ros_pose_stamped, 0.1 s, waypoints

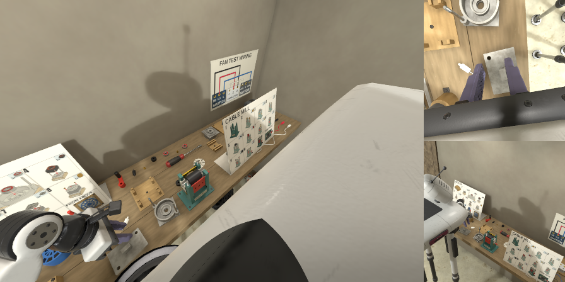R 493 66 119, 4 -31 -95, -100 -9 -1, 32. Base. Camera 232 -54 608, 54 -48 -69, -66 -75 0
pose: {position: {x: 0.4926, y: 0.0658, z: 0.1194}, orientation: {x: 0.730, y: -0.665, z: 0.119, w: 0.103}}
gripper: {position: 0.0319}
base: {forward: 0.0000, left: 0.0000, turn_left: 0.000}

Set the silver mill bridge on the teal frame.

pose: {position: {x: 0.4805, y: 0.1005, z: 0.0814}, orientation: {x: 0.733, y: -0.659, z: 0.129, w: 0.112}}
base: {forward: 0.0000, left: -0.0002, turn_left: 0.000}
